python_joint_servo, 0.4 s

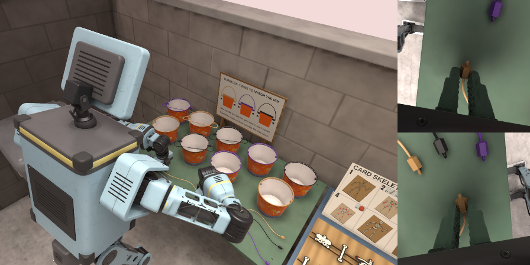R joints 62 69 -77 120 63 -75 151, 340 -335 36, 0 -1 -100, -99 13 0, 12. L joints 74 7 -88 91 60 -89 166, 378 -39 36, 0 0 -100, 99 -12 0, 12. Torso joints 490. Base. Camera -306 -652 1081, 66 39 -64, 54 -84 5
right.servo_j([1.080, 1.196, -1.340, 2.094, 1.095, -1.317, 2.634])
right.gripper.move(0.012)
left.servo_j([1.289, 0.122, -1.527, 1.583, 1.048, -1.553, 2.904])
left.gripper.move(0.012)
torso.move(0.490)
base.move(0.000, 0.000, 0.000)

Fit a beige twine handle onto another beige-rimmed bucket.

right.servo_j([1.238, 1.267, -1.244, 2.239, 1.283, -1.501, 2.392])
right.gripper.move(0.000)
left.servo_j([1.445, 0.124, -1.450, 1.706, 1.215, -1.690, 2.756])
left.gripper.move(0.000)
